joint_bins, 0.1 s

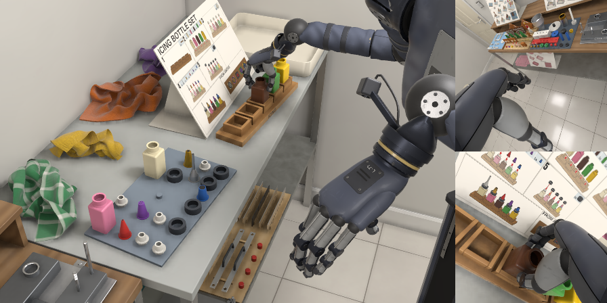R joints -44 21 61 97 43 -52 5, 124 -683 95, -3 -1 -100, 59 -81 -1, 42, tips 15 16 124, 23 73 126, 6 72 126, -10 43 56, -22 42 51. L joints 79 53 -58 124 63 -97 61, 498 201 437, 0 0 -100, -100 0 0, 96, tips 15 12 123, 21 -106 124, 4 -106 125, -13 -107 122, -28 -104 102. Torso joints 887. Camera 856 610 997, -34 -71 -62, -90 44 0

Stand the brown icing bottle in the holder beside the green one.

128 128 128 128 128 128 128 124 128 126 128 128 129 128 128 129 128 128 128 128 128 128 128 128 128 128 128 128 128 128 255 128 128 128 128 128 128 128 128 128 128 128 128 128 128 128 128
